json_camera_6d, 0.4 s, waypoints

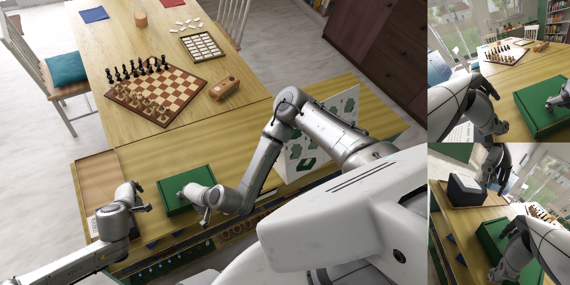R -85 231 1006, -10 55 83, -79 -55 27, 48, tips 12 7 134, 16 97 135, 7 47 80, -11 43 71. L -242 193 947, 25 39 88, 41 78 -47, 32, tips 13 -17 134, 16 -84 136, 7 -47 81, -11 -43 71. Base. Camera 1779, 6 -57 -82
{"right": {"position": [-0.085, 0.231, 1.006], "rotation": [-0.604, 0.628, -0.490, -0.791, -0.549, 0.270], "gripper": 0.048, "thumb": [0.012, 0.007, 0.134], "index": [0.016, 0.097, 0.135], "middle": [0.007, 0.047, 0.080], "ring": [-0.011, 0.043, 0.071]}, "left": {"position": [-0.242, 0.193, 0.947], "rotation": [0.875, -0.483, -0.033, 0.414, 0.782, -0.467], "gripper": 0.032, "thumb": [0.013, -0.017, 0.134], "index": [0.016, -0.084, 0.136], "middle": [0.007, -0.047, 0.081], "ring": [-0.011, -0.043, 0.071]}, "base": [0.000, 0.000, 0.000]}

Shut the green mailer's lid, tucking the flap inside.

{"right": {"position": [-0.083, 0.234, 1.004], "rotation": [-0.605, 0.632, -0.484, -0.793, -0.535, 0.292], "gripper": 0.027, "thumb": [0.013, 0.022, 0.134], "index": [0.016, 0.084, 0.136], "middle": [0.007, 0.047, 0.080], "ring": [-0.011, 0.043, 0.071]}, "left": {"position": [-0.308, 0.225, 0.915], "rotation": [0.936, -0.299, -0.188, 0.235, 0.924, -0.301], "gripper": 0.016, "thumb": [0.015, -0.028, 0.134], "index": [0.016, -0.073, 0.136], "middle": [0.007, -0.047, 0.081], "ring": [-0.011, -0.043, 0.071]}, "base": [0.000, -0.001, -0.001]}
